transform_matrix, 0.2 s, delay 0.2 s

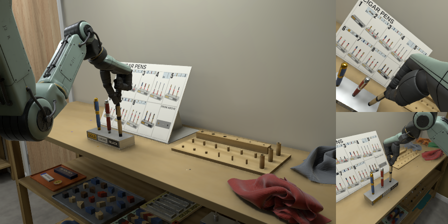R 445 372 179, 5 3 -100, 94 35 6, 0, tips 19 47 149, 23 61 150, 8 53 79, -13 51 70. Camera 134 -702 414, 41 88 -26, 90 -43 -4
matrix: -0.347 0.936 0.051 0.445 0.938 0.347 0.025 0.372 0.006 0.057 -0.998 0.179; gripper: 0.000; thumb: 0.019 0.047 0.149; index: 0.023 0.061 0.150; middle: 0.008 0.053 0.079; ring: -0.013 0.051 0.070

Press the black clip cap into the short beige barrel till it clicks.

matrix: -0.347 0.937 0.042 0.445 0.938 0.347 0.015 0.371 0.000 0.045 -0.999 0.178; thumb: 0.020 0.057 0.146; index: 0.024 0.055 0.148; middle: 0.008 0.053 0.080; ring: -0.013 0.050 0.071
